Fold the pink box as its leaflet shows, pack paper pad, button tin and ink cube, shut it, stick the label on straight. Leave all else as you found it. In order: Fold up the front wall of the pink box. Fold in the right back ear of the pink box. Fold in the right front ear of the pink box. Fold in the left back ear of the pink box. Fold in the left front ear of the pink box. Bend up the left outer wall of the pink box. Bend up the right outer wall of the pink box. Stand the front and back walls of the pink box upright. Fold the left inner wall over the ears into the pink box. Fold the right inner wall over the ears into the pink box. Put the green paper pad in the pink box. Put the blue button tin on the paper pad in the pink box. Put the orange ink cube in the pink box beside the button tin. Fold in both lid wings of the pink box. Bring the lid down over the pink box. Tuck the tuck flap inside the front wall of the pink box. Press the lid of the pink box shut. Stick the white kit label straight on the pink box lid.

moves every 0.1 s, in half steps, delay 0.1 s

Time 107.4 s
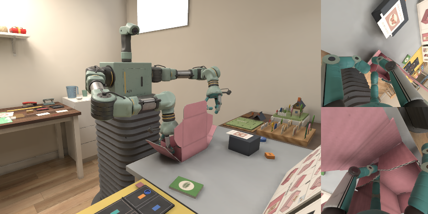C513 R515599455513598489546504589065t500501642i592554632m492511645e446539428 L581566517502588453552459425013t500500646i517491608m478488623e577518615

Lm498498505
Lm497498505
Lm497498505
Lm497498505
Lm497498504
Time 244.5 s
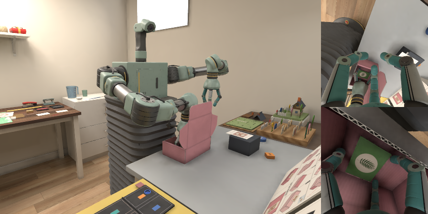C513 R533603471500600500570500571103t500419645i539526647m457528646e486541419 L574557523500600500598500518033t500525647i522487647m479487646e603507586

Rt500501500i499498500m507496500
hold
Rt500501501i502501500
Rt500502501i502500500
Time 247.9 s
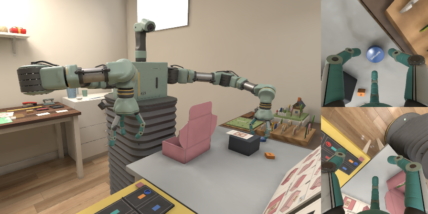C513 R469566421499600500551500586091t500422646i537522647m468521646e401512404 L647597511500600500587500549073t500545647i539478647m461478646e607523568

hold
L497496501
hold
L497496501
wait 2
L499508502
L501520504
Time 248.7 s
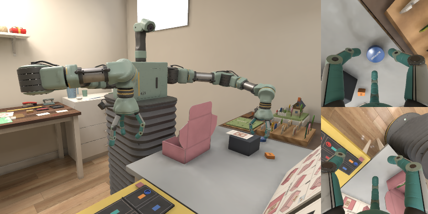C513 R469566421499600500551500586091t500422646i537522647m468521646e401512404 L647597511500600500587500549073t500545647i539478647m461478646e607523568

L501534504
L501536503
L499526502
hold
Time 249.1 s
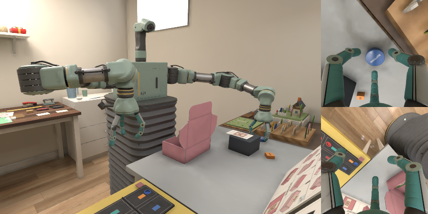C513 R469566421499600500551500586091t500422646i537522647m468521646e401512404 L647601511500600500587500549073t500545647i539478647m461478646e607525567

L497504501
hold
hold
hold
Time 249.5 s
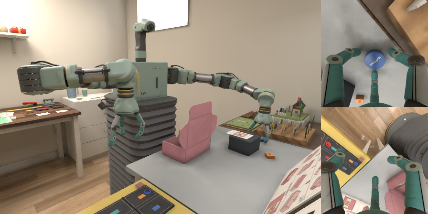C513 R469566421499600500551500586091t500422646i537522647m468521646e401512404 L648603511500600500587500549073t500545647i539478647m461478646e607526567

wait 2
L497496501t500491500i493504500m507504500
Lt500488500i490506500m510506500
Lt500488500i490506500m510506500
Lt500494500i490505500m510505500
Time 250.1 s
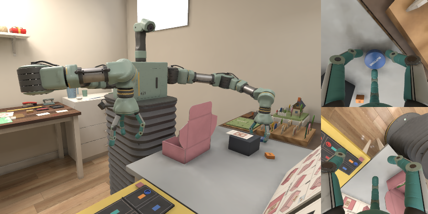C513 R469566421499600500551500586091t500422646i537522647m468521646e401512404 L647603511500600500587500549057t500536647i532482647m468482646e607527567

Lt500494500i495502500m504502500
Lt500499500i498501500m501500500
Lt500494498i494503498m506504498
Lt500489496i488508495m513508495
Lt500486495i483510493m517511493
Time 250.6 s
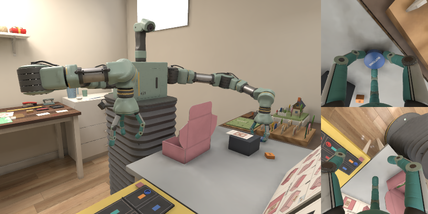C513 R469566421499600500551500586091t500422646i537522647m468521646e401512404 L647603511500600500587500549048t500531647i527484647m472483647e607526567

hold
hold
hold
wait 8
L497472503
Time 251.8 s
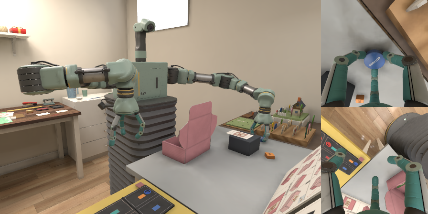C513 R469566421499600500551500586091t500422646i537522647m468521646e401512404 L647603511500600500587500549045t500530646i526485646m472484646e607526567

L492446504
L482412509
L469390515
L461376520
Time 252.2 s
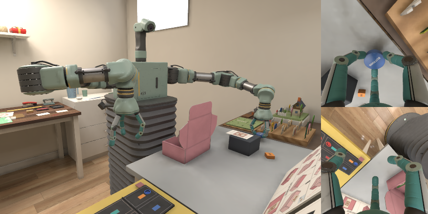C513 R469566421499600500551500586091t500422646i537522647m468521646e401512404 L646595512500600500587500549045t500530646i526485646m472484646e607524569

L459378522
L469408517
hold
hold
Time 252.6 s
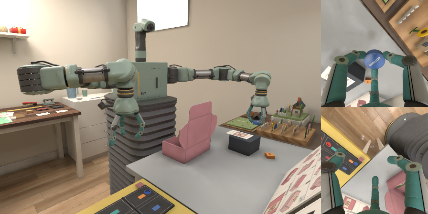C513 R469566421500600500551500586091t500422646i537522647m468521646e401512404 L641578515501600500587499549045t500530646i526485646m472484646e606515576

hold
hold
hold
L454496503500498500500
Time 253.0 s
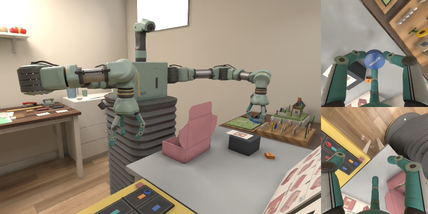C513 R469566421499600500551500586091t500422646i537522647m468521646e401512404 L641577515500600500587500549045t500530646i526485646m472484646e606514577

L411496505
L375496507500496500500
L361496509499496502500
L357496510499494502500
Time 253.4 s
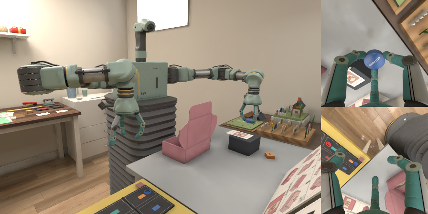C513 R469566421499600500551500586091t500422646i537522647m468521646e401512404 L628577515501600500587499550045t500530646i526485646m472484646e605515581

L357498510
L359498510499496502500
L357498510499496502500
L358498506499494502500e500500494
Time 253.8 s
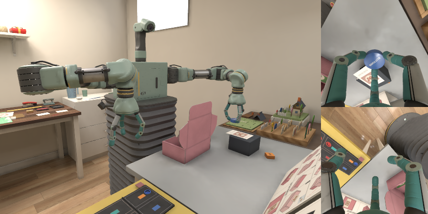C513 R469566421499600500551500586091t500422646i537522647m468521646e401512404 L606577517500600500585500552045t500530646i526485646m472484646e604516587

L358498499500494500500
L362498484500494500500
L365500468502492501500
L372502449501490503500
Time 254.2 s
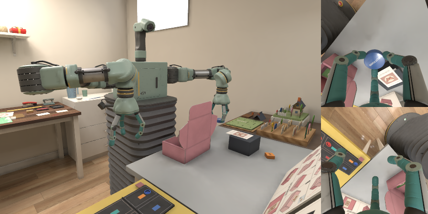C513 R469566421499600500551500586091t500422646i537522647m468521646e401512404 L585577516501600500584499555045t500530646i526485646m472484646e604516585

L378502432501490503500
L387504418499488502500e513514340
L392504409499488502500e502514329
L397504407499488502500
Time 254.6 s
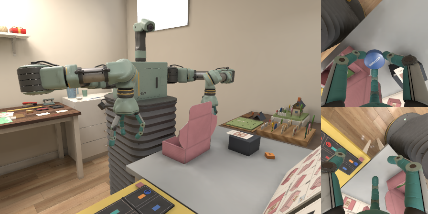C513 R469566421499600500551500586091t500422646i537522647m468521646e401512404 L566578506500600500580499560045t500530646i526485646m472484646e607518565

L398504403499488502500
L398504403498488499500
L399504401498488499500
L398504403498488499500
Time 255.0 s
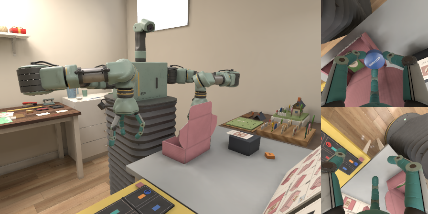C513 R469566421499600500551500586091t500422646i537522647m468521646e401512404 L550579490500600500576499565045t500530646i526485646m472484646e605521538

L401506402499488502500
L400504404499488502500
L405504408499490502500
L430502433498492499500
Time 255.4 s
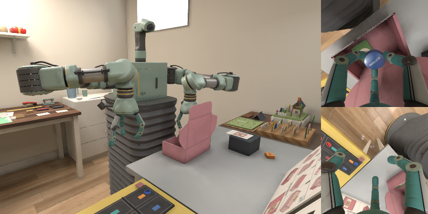C513 R469566421500600500551500586091t500422646i537522647m468521646e401512404 L534580475500600501572500569045t500530646i526485646m472484646e595524514

L459500465
hold
hold
hold
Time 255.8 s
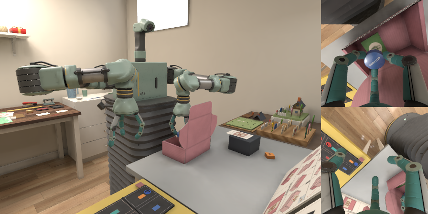C513 R469566421500600500551500586091t500422646i537522647m468521646e401512404 L527580468501600500570499571045t500530646i526485646m472484646e587525503

L499498502
L500502500
L504528495
L507556492
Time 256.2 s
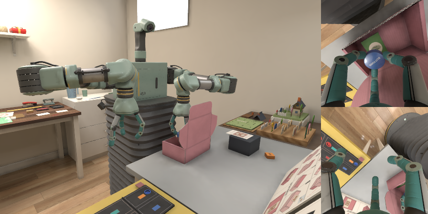C513 R469566421500600500551500586091t500422646i537522647m468521646e401512404 L527581468500600500570500571045t500530646i526485646m472484646e587525503

L507582492
L506592496
L502584501
L501566503
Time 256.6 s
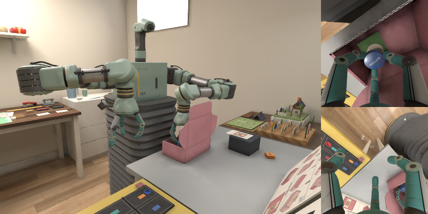C513 R469566421500600500551500586091t500422646i537522647m468521646e401512404 L528593466500600500570500571045t500530646i526485646m472484646e587532504

L499540504
hold
hold
hold
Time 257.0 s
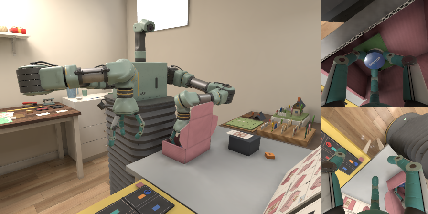C513 R469566421500600500551500586091t500422646i537522647m468521646e401512404 L528600466500600500570500571045t500530646i526485646m472484646e586538505

L501498503
hold
Lt500490497i488507496m513507495
Lt500497499i496502499m504503499
Lt500501500i501500500m499500500
Lt500502500i502499500m498499500
Lt500503500i503498500m497498500
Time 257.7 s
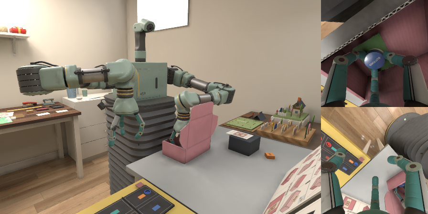C513 R469566421500600500551500586091t500422646i537522647m468521646e401512404 L528600466500600500570500571048t500532647i528484647m471484647e586538505

Lt500504500i503498500m497498500
Lt500506500i505497500m496497500
Lm497498500
hold
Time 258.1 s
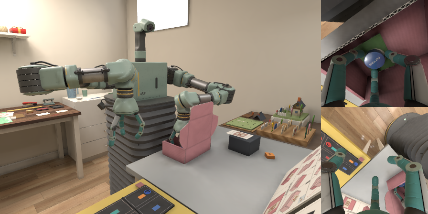C513 R469566421500600500551500586091t500422646i537522647m468521646e401512404 L528600466500600500570500571058t500537647i532482647m467481647e586538505

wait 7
L501500504
hold
hold
L501460504
L502422507
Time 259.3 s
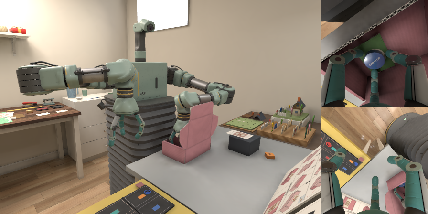C513 R469566421500600500551500586091t500422646i537522647m468521646e401512404 L528600467500600500570500571061t500539647i533481647m466481647e586539505

L504388512e516422497
L511382523e521416507
L538406549
L567436576
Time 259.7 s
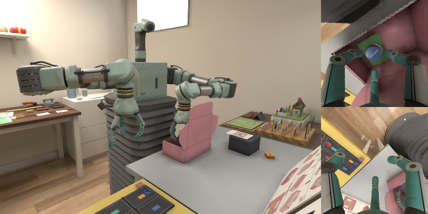C513 R469566421500600500551500586091t500422646i537522647m468521646e401512404 L529587468500600500570500571062t500539647i533481647m466481647e588529505

L591466597
L602482608
L606488611
L606490611
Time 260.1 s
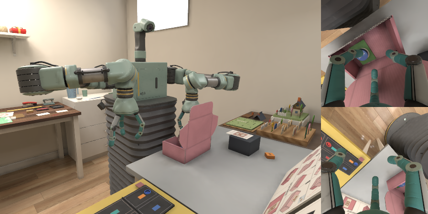C513 R469566421500600500551500586091t500422646i537522647m468521646e401512404 L543579482500600500570500571062t500539647i534481647m466481647e601523527

L605490613
L607492611
L611492608
L615492597502496501500
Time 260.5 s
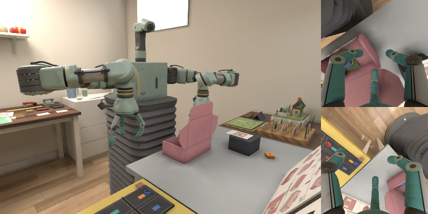C513 R469566421500600500551500586091t500422646i537522647m468521646e401512404 L558578497500600500570500571062t500539647i534481647m466481647e607521547

L623492566502490501500
L632492527500484500500
L631492476501478498500e498486529
L625494438501474498500e504488476
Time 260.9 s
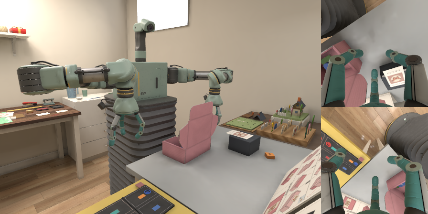C513 R469566421500600500551500586091t500422646i537522647m468521646e401512404 L577577509499600500567500574062t500539647i534481647m466481647e607519572

L616494411501472498500e508490435
L609494398501470498500e505494413
L605494393499470497500e504494402
L603494392499470497500
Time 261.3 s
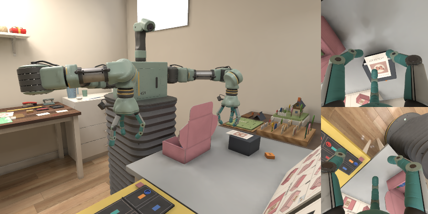C513 R469566421499600500551500586091t500422646i537522647m468521646e401512404 L596576497499600500556500583062t500539647i534481647m466481647e607517566

L602494389499470497500
L602492389498470499500
L602494389498470499500
L601496391499470497500
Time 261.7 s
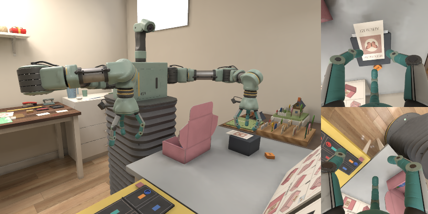C513 R469566421499600500551500586091t500422646i537522647m468521646e401512404 L612576480499600500542500591062t500539647i534481647m466481647e607516550

L594506399499472497500
L584518411499474497500
L560546436499480497500
L535574461
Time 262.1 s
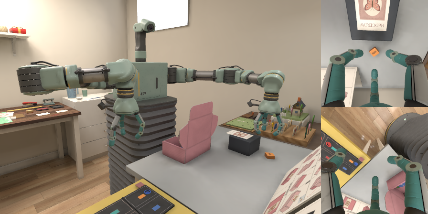C513 R469566421499600500551500586091t500422646i537522647m468521646e401512404 L628577463499600500527500596062t500539647i533481647m466481647e602516529

L512598485
L501608498
L497588503
hold
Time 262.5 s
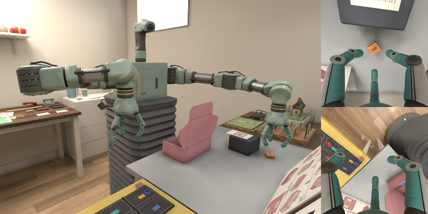C513 R469566421500600500551500586091t500422646i537522647m468521646e401512404 L632590458500600500522500597062t500539647i533481647m466481647e598524520

L497522503
hold
hold
hold
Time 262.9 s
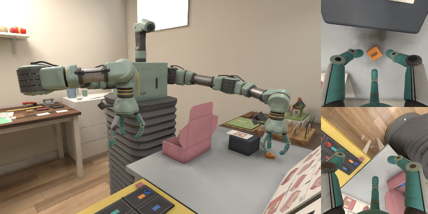C513 R469566421500600500551500586091t500422646i537522647m468521646e401512405 L632597458500600500522500597062t500539647i534481647m466481647e598528520

hold
hold
hold
L497496503
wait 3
L493508508500492500500
L490522511500486500500
L490534511
